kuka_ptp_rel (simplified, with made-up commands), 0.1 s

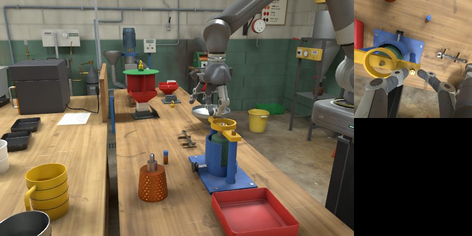R joints 28 18 4 111 -18 60 48, 500 -203 204, 0 0 -100, 4 -100 0, 22, tips 0 -24 176, 30 124 158, 0 21 178, -30 124 157. Torso joints 813. Camera 982 648 486, -35 -89 -30, -93 37 0

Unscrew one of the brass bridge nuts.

PTP_REL {A1 -1.80, A2 0.04, A3 -2.03, A4 -0.01, A5 0.87, A6 -0.05, A7 10.63}
